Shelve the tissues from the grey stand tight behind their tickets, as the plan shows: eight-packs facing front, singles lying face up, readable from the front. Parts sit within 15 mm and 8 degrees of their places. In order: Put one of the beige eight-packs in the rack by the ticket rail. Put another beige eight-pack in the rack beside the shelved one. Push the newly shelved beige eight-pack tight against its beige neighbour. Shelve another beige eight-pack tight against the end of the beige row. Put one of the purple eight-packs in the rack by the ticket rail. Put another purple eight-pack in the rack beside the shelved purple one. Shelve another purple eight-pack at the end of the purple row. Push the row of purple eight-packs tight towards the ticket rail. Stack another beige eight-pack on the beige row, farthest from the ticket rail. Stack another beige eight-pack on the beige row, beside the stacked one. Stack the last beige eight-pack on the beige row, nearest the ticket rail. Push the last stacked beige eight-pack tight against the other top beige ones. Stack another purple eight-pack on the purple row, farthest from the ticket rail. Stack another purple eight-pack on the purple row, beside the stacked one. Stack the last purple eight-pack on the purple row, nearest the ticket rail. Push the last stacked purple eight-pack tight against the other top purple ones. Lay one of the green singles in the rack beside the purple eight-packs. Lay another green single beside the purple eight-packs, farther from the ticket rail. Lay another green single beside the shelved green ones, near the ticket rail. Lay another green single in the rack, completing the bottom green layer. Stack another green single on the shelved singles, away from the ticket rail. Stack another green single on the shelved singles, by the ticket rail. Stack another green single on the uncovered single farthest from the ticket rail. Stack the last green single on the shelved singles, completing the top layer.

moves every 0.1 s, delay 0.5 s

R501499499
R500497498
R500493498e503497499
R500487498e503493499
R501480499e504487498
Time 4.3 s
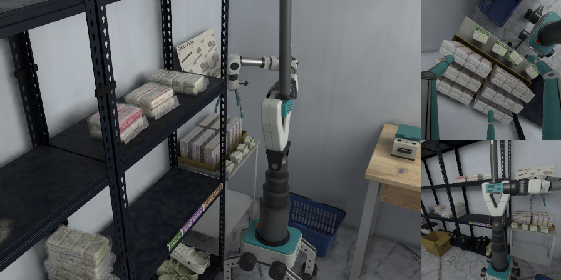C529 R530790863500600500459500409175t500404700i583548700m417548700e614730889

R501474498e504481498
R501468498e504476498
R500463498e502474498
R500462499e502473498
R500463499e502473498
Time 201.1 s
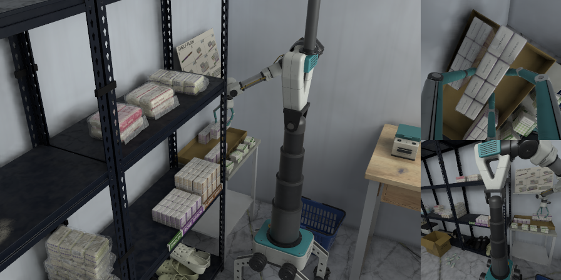C529 R518830895484598508588518457065t500459700i532521700m467521700e610719870

R533496481500519500500
R554495470500532499500
R566494463500543499500
R571494460499551500500
R571494459499555500500
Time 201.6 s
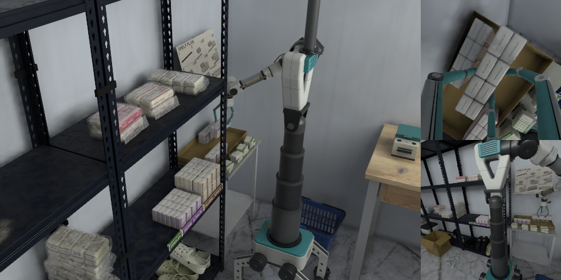C529 R518829895484598508588518457065t500459700i532521700m467521700e611718871

R568494461499557500500
R566494462499558500500e538489499
R563494464499559500500
R562494465499559500500
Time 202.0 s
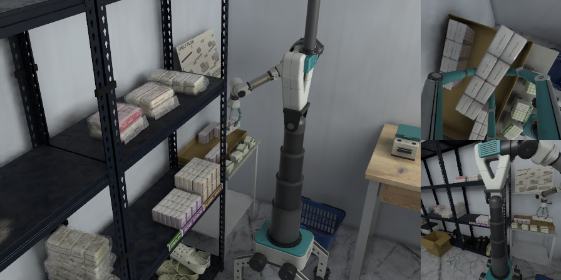C529 R531828888487598512573517434065t500459700i532521700m467521700e623717872

R559495464499559500500
R556495461499559500500
R547495455499559500500
R538495447499559500500
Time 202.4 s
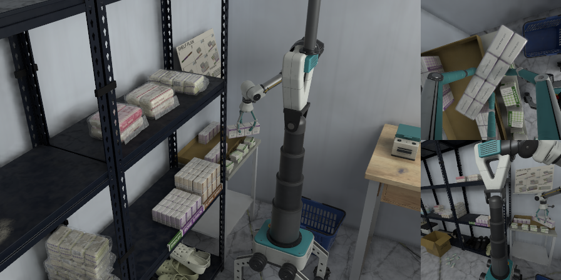C529 R553827876496599516524517404065t500459700i532521700m468521700e638715871

R520496439499559500500
R505497434500559500500
R488498431500559499500
R476499430500559499500
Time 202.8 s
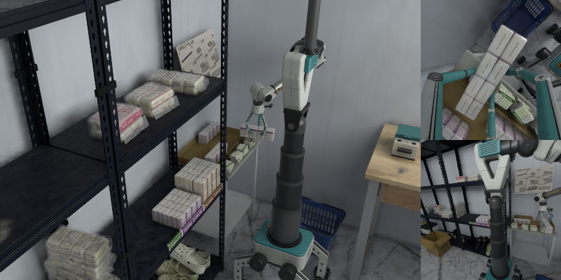C529 R572826865505599515462515409065t500459700i532521700m468521700e648712870

R467499427500558500500
R463499425500556500500
R461498423500551500500
R461498425500544500500
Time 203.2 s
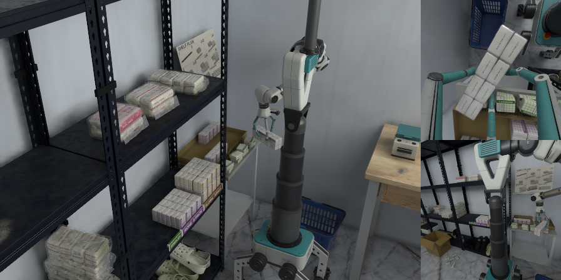C529 R581825848512599508415514449065t500459700i532521700m468521700e651716867

R465498433500531500500
R472498445
R482498464
hold
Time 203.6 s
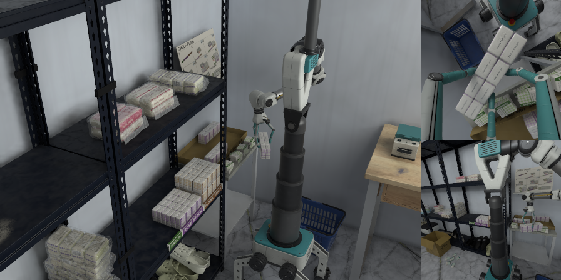C529 R572825825514599499401514508065t500459700i532521700m468521700e645734856

R497499492
hold
hold
hold
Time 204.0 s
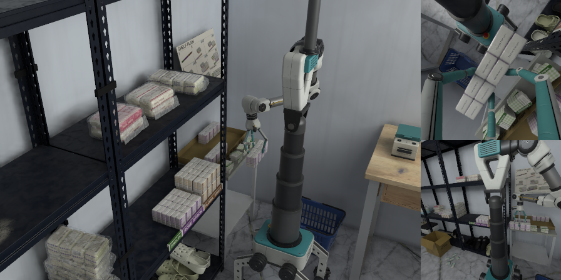C529 R561825804513599494412515545065t500459700i532521700m468521700e636750841

hold
B500502500
B500511500
B500525500
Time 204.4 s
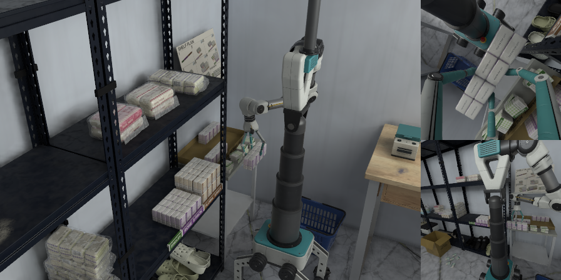C529 R558825799513599494413515547065t500459700i532521700m468521700e633752838

B499538500
B499549500
B499557500
B499562500
B499564500
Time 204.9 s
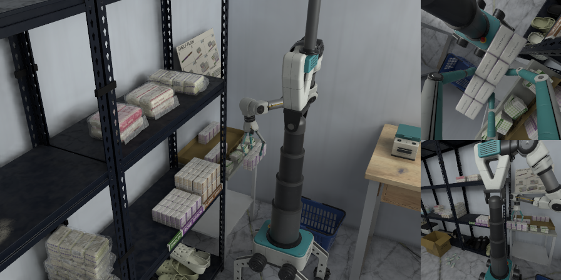C529 R558825798513599493413515547065t500459700i532521700m468521700e633752837

B499563500
B499560500
B499554500
B500547500
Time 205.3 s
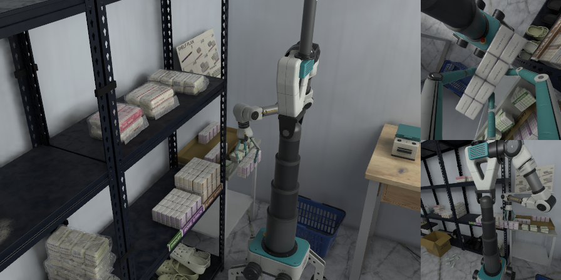C529 R547825777513599493413514547065t500459700i532521700m468521700e622753818

B500536500
B500525500
B499512500
hold
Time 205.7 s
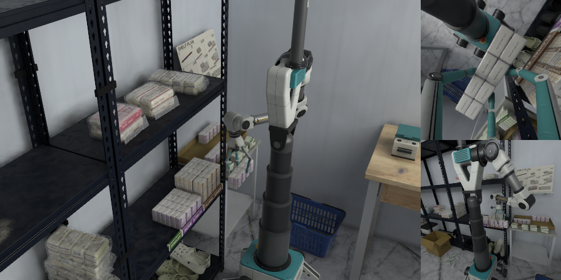C529 R535825753513599494413515547065t500459700i532521700m468521700e611752795

hold
hold
hold
hold
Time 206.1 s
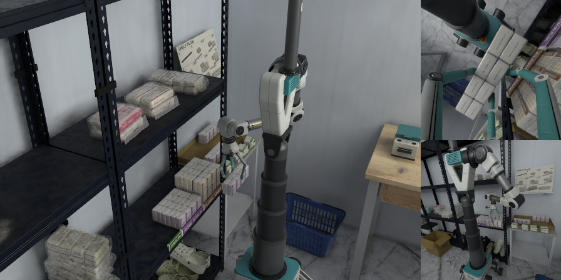C529 R528825740513599494413515547065t500459700i532521700m468521700e604752781

hold
hold
hold
hold
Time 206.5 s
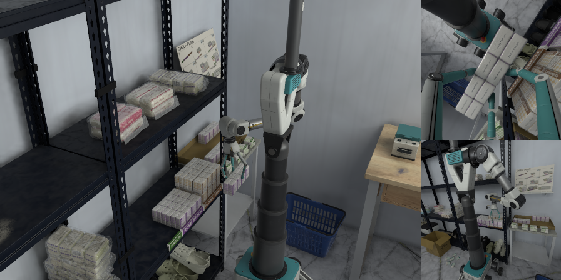C529 R529825742513599493413515547065t500459700i532521700m468521700e604752781

hold
R492499482
R482499465
R471499444
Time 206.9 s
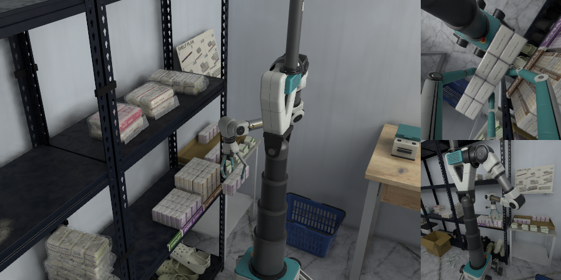C529 R529825741513599493413514547065t500459700i532521700m468521700e603752780

R463499431
R459498423
R456498421
R452498424e441512446
R445498430501500501500
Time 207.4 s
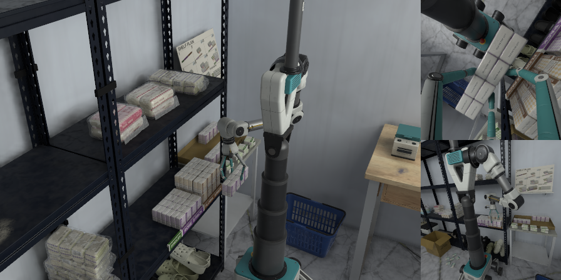C529 R527825737513599493413515547065t500459700i532521700m468521700e601754777

R435498443
R426498457
R419498478
R415498497
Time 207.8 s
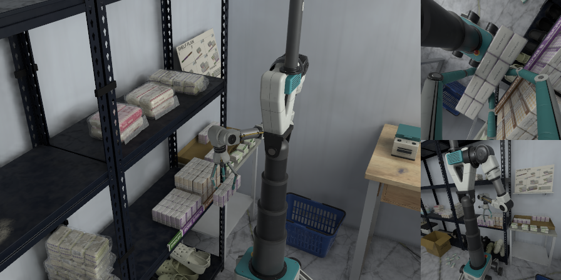C529 R515825716513599493413515547065t500459700i532521700m468521700e585762762

R415498516e432470491
R417497528e435465498
R419497536
R422498538
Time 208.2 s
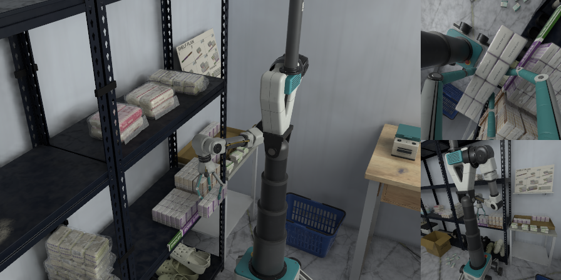C529 R495825697513599495413514547065t500459700i532521700m468521700e565762746

R431499536
R444502531
R464507524500500501500
R481512517
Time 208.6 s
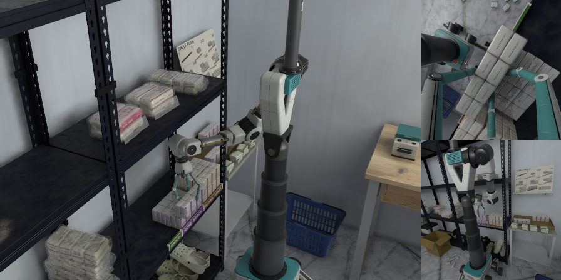C529 R472826698514599495413515547065t500459700i532521700m468521700e543754740

R493511510
hold
hold
hold
